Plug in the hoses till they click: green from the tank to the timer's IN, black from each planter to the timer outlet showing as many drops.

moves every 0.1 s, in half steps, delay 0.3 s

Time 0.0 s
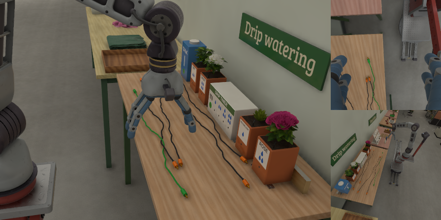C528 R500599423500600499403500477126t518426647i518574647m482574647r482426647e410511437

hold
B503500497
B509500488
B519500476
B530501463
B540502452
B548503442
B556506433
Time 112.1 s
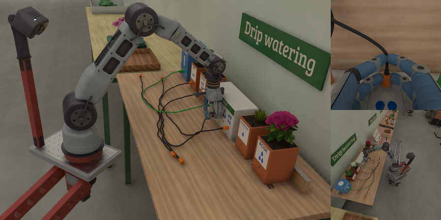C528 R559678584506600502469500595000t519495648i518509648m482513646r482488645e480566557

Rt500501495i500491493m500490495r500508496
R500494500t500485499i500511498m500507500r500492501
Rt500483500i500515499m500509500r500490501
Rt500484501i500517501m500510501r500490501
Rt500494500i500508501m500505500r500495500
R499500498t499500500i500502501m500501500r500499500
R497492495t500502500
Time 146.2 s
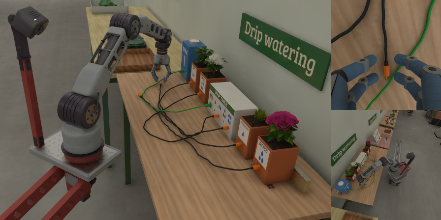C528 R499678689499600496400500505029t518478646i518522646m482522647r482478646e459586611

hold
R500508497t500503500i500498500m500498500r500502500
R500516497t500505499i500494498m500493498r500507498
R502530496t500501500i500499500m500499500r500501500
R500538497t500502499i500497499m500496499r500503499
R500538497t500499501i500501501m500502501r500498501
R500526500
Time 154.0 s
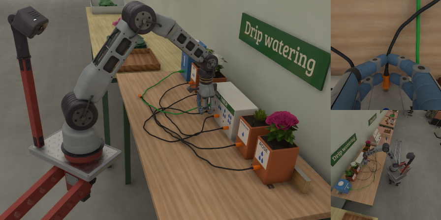C528 R553679597506600502471500596000t518497647i518509648m482513645r482488646e477566563

R516494506
R519494506
R519494506
hold
R515494504
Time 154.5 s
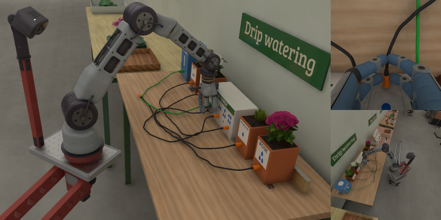C528 R555678597505600501471500596000t518497647i518509648m482513646r482488646e478567563

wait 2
R510494503
R503494500
R500494500
R497494500
hold
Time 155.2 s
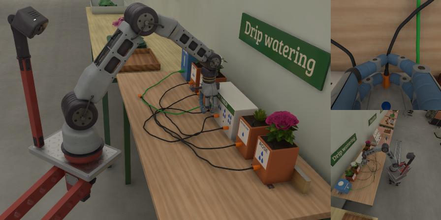C528 R556678597505600501471500596000t518497647i518509648m482513646r482488646e479567563

hold
Rt500531478i500456466m500460473r500539472
R502494499t500521485i500467477m500469482r500530481
Rt500499496i500491493m500491495r500509495
Rt500484500i500510499m500507501r500492501
Rt500481501i500514500m500509501r500490501
Rt500483502i500516501m500510501r500490501
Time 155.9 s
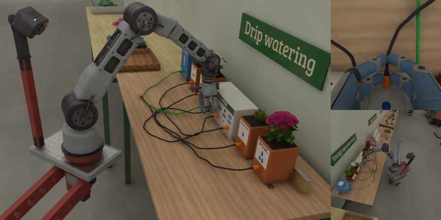C528 R556678597506600502471500596000t518496646i518509647m482513646r482488646e478566563

Rt500494500i500508500m500505500r500495500
Ri500502500
Rt500502500i500499500m500499500
R498502501
hold
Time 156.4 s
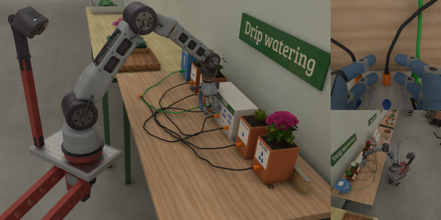C528 R556677597507600502471500596030t518477646i518523646m482522646r482478646e478566563

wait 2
R494490502
R485478503
R468464510500498500500
R453458517500494500500
R437460525498482501500
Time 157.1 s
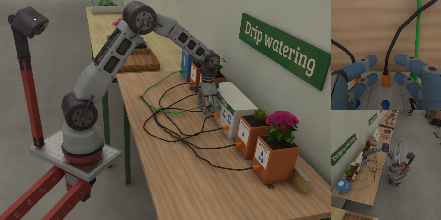C528 R555676597507600502471500596028t518478647i518522646m482522646r482478646e477566563

R429468531500470503500
R427480535500462503500
R430488536500460503500
R436496534500460503500
R440500533498460504500
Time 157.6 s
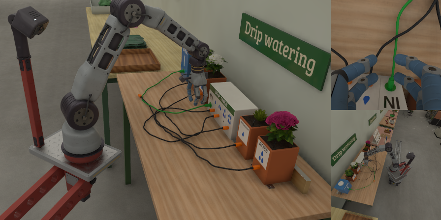C528 R541668603506600503458500591028t518478647i518522646m482522647r482478646e467559562

R443500531500460503500
R446500531498460501500
R448498527498462501500
R449500529497462502500
R449500529498462504500
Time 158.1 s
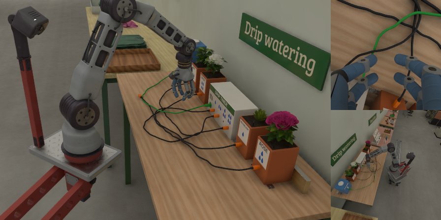C528 R525667612503600503429500571028t518478647i518522646m482522647r482478646e458556563

R452500529498460501500
R452498529498460501500
R452500529498460501500
R453500531498462501500
R453500531498462501500
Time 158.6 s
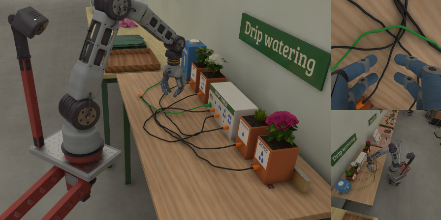C528 R513667619502600502410501543028t518478647i518522646m482522647r482478646e453554565

R452500532498462501500
R449500532498460501500
R447502533498460501500
R447504536498460501500
R445510537497462500500
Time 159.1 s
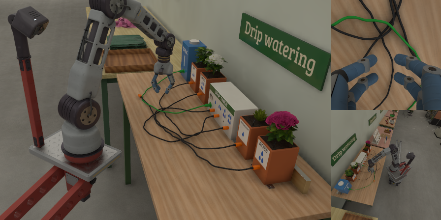C528 R501667627501600500401501510028t518478647i518522646m482522647r482478646e448554568

R444516538497462500500
R442524539497462500500
R442530539498462501500
R446534534500466500500
R454536528500472500500
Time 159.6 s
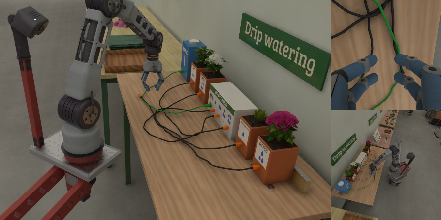C528 R487669637501600498403500476028t518478647i518522646m482522647r482478646e444554572

R466530522500482500500
R477524516500490500500
R489512508500496500500
R495504503
hold
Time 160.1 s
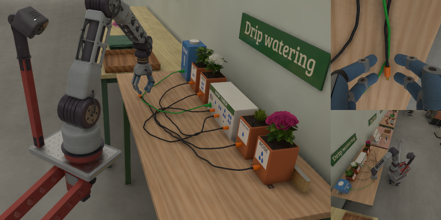C528 R476677644502600497412500453028t518478647i518522646m482522647r482478646e442556579

hold
R496502505t500501500i500499500m500499500r500501500
R490502514t500505498i500494498m500493498r500506498
R483506527500502500500t500501500i500500501m500499500r500501500
R477510536i500500501
R470516544500502500500t500498501
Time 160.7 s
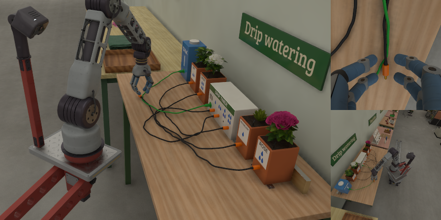C528 R475678646502600497412500452027t518479647i518522646m482521646r482478646e441557581

R469520547500502500500
R471526543
R477530533500502500500
R485528520
R495522506
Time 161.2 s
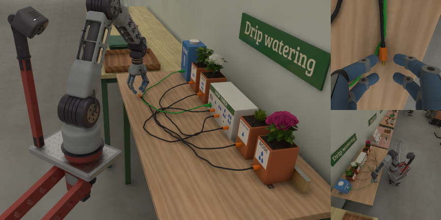C528 R468682656502600497411500454025t518480647i518521647m482520646r482479646e440560588

R497512490501498502500
R498504477501496502500
R501500470500494500500
R504500468500492500500
R510500469500492500500
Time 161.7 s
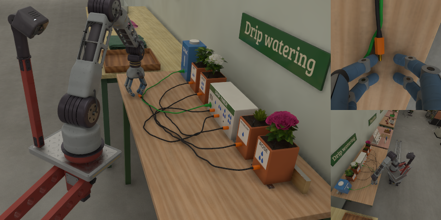C528 R466687658502600497411500454025t518479647i518521647m482520646r482479646e440564593

R515500470500492500500
R519500472500492500500
R522500472500494500500
R520500473500496500500
R519500474t500499500
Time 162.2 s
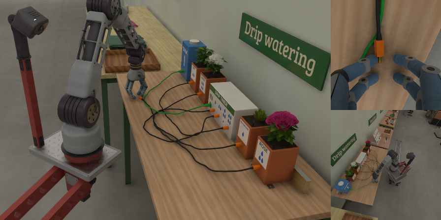C528 R467687650502600497415500448025t518479647i518521647m482520646r482479646e440561588

R519502474
R515504477
R508504484
hold
hold
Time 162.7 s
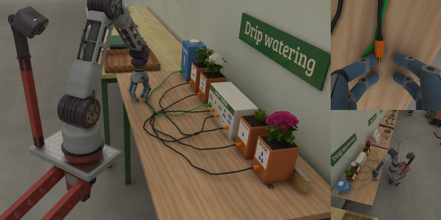C528 R472687644502600497416500446026t518479647i518521647m482520646r482479646e442559584

R500502500m500501501
Rt500501500m500502501r500499501
Rt500504500i500496500m500498501r500502501
R500500500t500505500i500495500m500495500r500504500
R500500500t500505500i500495500r500505500
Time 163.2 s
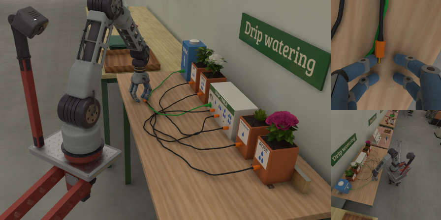C528 R473687642502600497416500446026t518479647i518521647m482520646r482479646e443559583

Rt500505500i500494500m500494500r500505500
Rt500505500i500495500m500495500r500505500
Rt500505500i500494500m500495500r500505500
Rt500505500i500494500m500495500r500505500
Rt500505500i500494500m500495500r500505500
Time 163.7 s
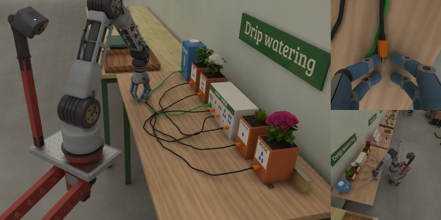C528 R473687642502600497416500446013t518486647i518514647m482515647r482484647e443559583

Rt500505500i500494500m500495500r500505500
Rt500501499i500499499m500494500r500505500
R497500502t500502499i500496499m500498500r500503500
R491498509t500514493i500480489m500484491r500516491
R481498518t500525486i500465478m500469479r500531479
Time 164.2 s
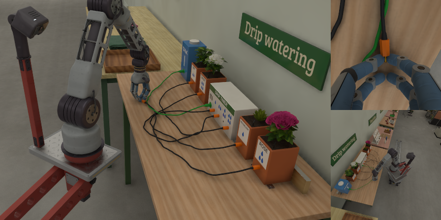C528 R473687642502600497416500446002t518491648i518509648m482507647r482492647e443559583

R471498528t500532479i500457466m500460468r500540468
R461500535t500525485i500465476m500467477r500532478
R456502539t500518490i500473483m500473483r500526484
R456502541t500512494i500481489m500481489r500518490
R459500539t500513493i500479488m500480488r500520489
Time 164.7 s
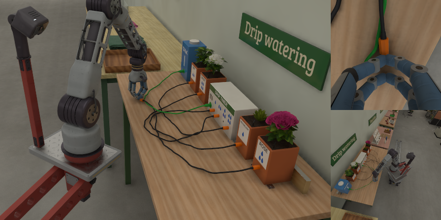C528 R469687647502600497416500446000t518496645i518503645m482504645r482495645e441559585

R464500533t500517491i500474485m500475485r500524486
R473500524t500520488i500470480m500471481r500528482
R485502513t500523485i500466476m500468477r500532478
Rt500526483i500463472m500465473r500535474
Rt500528481i500460469m500462470r500538471
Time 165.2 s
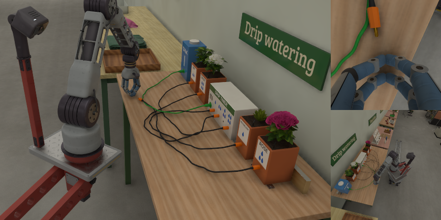C528 R459687656502600497416500446000t518495646i518505646m482504645r482495645e437561590

Rt500522486i500467476m500469478r500531478
Rt500516490i500475484m500477485r500523486
Rt500509495i500484491m500486492r500514492
Rt500502498i500494497m500496497r500503497
R500494500t500500499i500497498m500499498r500501498
R502486499t500493500i500507500m500507500r500493500
R505472494t500485501i500517501m500517502r500485502
R512458489500498500500t500484501i500520502m500518502r500483502
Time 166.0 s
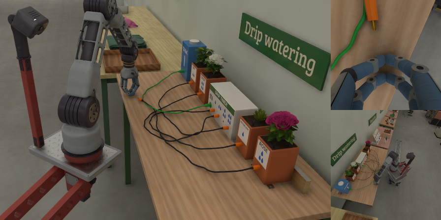C528 R458687657502600497416500446000t518493645i518505646m482505645r482493645e436562591

R524448475500496500500i500514501m500512501r500488501
R541450458500492500500t500496500i500506500r500495500
R556466440500488500500t501500500i500501500m500501500r500499500
R562488431500486500500t500501500i500499500
R561506434500488500500m500499500r500501500
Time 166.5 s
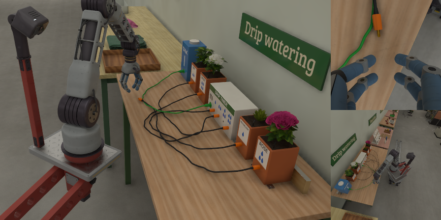C528 R461678654502600497417500444032t518476646i518524647m482523646r482477646e436558585

R553514443499492498500t500501500
R539516458497496500500t500501500i500499500
R525512473
R514508485500498500500t500501501i500499500r500501501
hold
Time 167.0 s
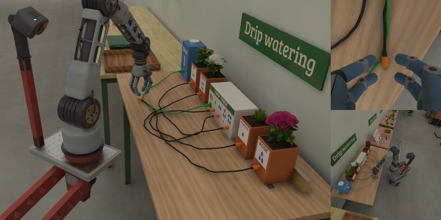C528 R475677638502600498422500437031t518477646i518523647m482523646r482477646e440554575

Rt500501500m500499500
Rr500501500
hold
R500502500t500502500i500498500r500502500
R500508500500502500500i500497499m500498500r500503499
R502516499500504500500t500506498i500491497m500492498r500510497
R503530500500506500500t500501500i500499500m500498500r500501500
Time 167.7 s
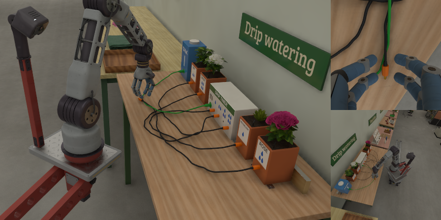C528 R477678635502600498423500436028t518478647i518522647m482522646r482478647e441554574

R500538500500506500500t500499500
R500536500
R500524500
R500514500
hold
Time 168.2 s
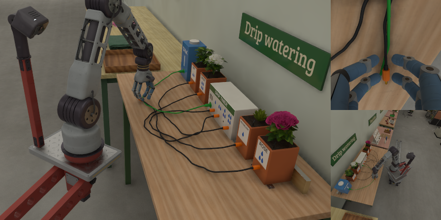C528 R478683635502600497421500439021t518481646i518518646m482518646r482482646e443556577

R500500500
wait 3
Rt500501500i500499500m500499500r500502500
Rt500504500i500495500m500496500r500505500
hold
Rt500504500i500495500m500496500r500505500
Rt500504500i500495500m500496500r500505500
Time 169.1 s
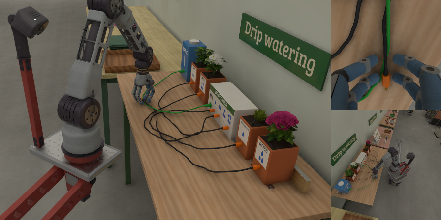C528 R478687635502600498421500439023t518480646i518519646m482519646r482481647e444557579

Rt500504500i500495500m500496500r500505500
Rt500504500i500495500m500501500r500500499
Rt500504500i500495500r500500499
Rt500504500i500495500
Rt500504500i500495500
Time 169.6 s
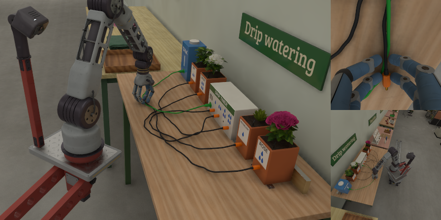C528 R478686635502600498421500439009t518487646i518512647m482515647r482486647e444557579

Rt500505500i500494500
Rt500505500i500493499
Rt500506499i500492499
Rt500514494i500480490m500483494r500517493
Rt500525485i500464476m500467483r500533482
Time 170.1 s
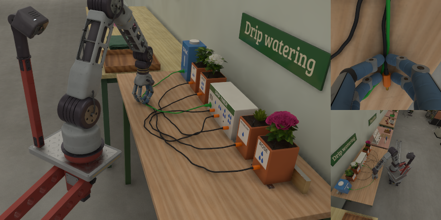C528 R478687635502600498421500439001t518491647i518508648m482516647r482485647e444557579

Rt500534476i500454462m500457471r500542470
Rt500534477m500459472r500541471
hold
Rt500533478i500455464m500460473
Rt500529482i500459470m500464478r500535478
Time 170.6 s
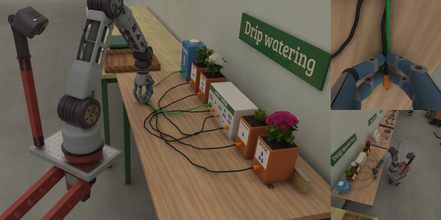C528 R478686635502600498421500439000t518492648i518506648m482513646r482489645e444557579

Rt500525485i500464476m500469483r500530483
Rt500521488i500469481m500475487r500525487
R500498500t500520489i500471482m500476488r500523488
R500490500t500521488i500470481m500475487r500525487
R502476499500502500500t500522488i500468480m500474487r500526486
R506460498500506500500t500520490i500471483m500477489r500523489
R511452495501512502500t500515493i500477488m500483493r500517493
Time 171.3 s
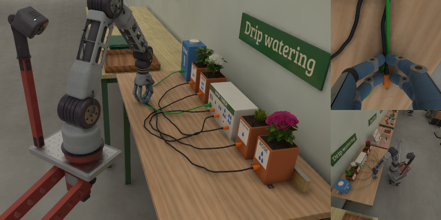C528 R478686635502600498421500439000t518492648i518506648m482513646r482489646e444557579

R513450491502518503500t500511495i500484492m500489496r500510496
R515458490504520502500t500510495i500485492m500490496r500510496
R513470491503516500500t500511495i500483492m500489496r500512496
R509484496t500512494i500482491m500487495r500513494
R503494498500504500500t500513494i500481490m500486494r500514494
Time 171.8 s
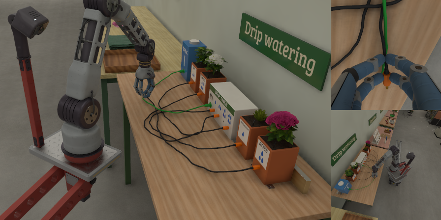C528 R480676634501600499415500447000t518492648i518507648m482513646r482489646e442554573

Rt500514493i500480489m500484493r500516493
Rt500515493i500478489m500483493
Rt500512494i500482491m500487495r500512494
R503500500t500509496i500487494m500492497r500508497
R507504503500504500500
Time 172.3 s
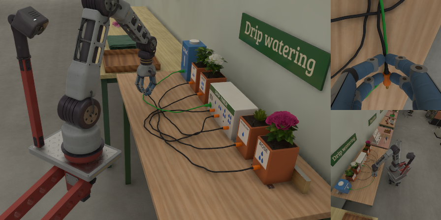C528 R481673633501600500412500452000t518492648i518506648m482513646r482489646e441553570

R512510506498510501500
R517516510497518500500t500510496i500486494m500491497
R524522513497526500500i500485493m500489496r500511496
R524526513499532498500t500512495i500483492m500488495r500512495
R522530514499534498500t500510495i500486493m500491496r500509496
R517536510496530498500t500509496i500487494m500492497r500508497
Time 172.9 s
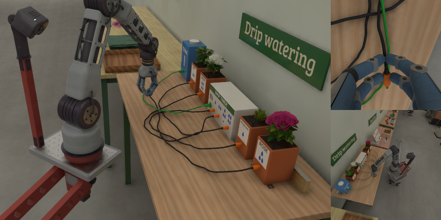C528 R483675634500600499409500458000t518492648i518506648m482514646r482488646e443554572

R514542510497526500500
R509536506499516498500
R504526502
R500514500
hold
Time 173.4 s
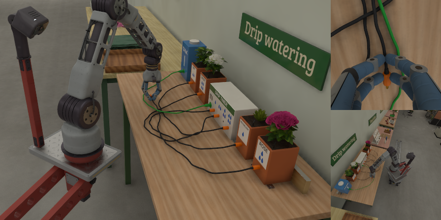C528 R488683637501600497402500483000t518492648i518506648m482514646r482488646e449558579

Rt500510496i500486493m500490497r500509496
Rt500511495i500485492m500489496r500511495
Ri500483492m500488495r500512495
Rt500509495i500486493m500489496r500510496
R500502500t500501497i500496496m500496498r500503498
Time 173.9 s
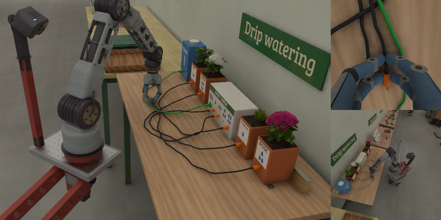C528 R489686637501600497401501486000t518492648i518506648m482514646r482489646e450560581

R500506500t500492499i500508498m500503500r500495500
R500508500t500490500i500513499m500505501r500492501
R500508500t500490500i500513500m500506501r500492501
Rt500495500r500495501
Ri500503500
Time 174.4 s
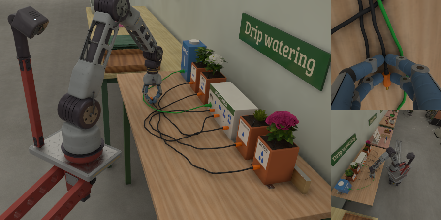C528 R489687637501600497401501485001t518490646i518507646m482515646r482487646e450560581

hold
Rm500504501r500497501
Rt500501500i500499500m500501501r500500501
Rt500505500i500496500m500497500r500504500
Rm500496500
Rt500505500i500496500m500495500r500505500
Rt500505500i500496500m500496500r500504500
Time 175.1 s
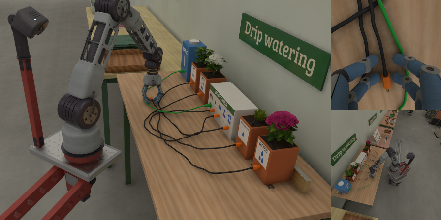C528 R489687637501600497401501485022t518481646i518519646m482518646r482482646e450560582

Rt500505500i500496500m500499500r500499500
Rt500505500i500496500m500501500r500499500
Rt500505500i500496500
Rt500505500i500496500
Rt500505499i500496500
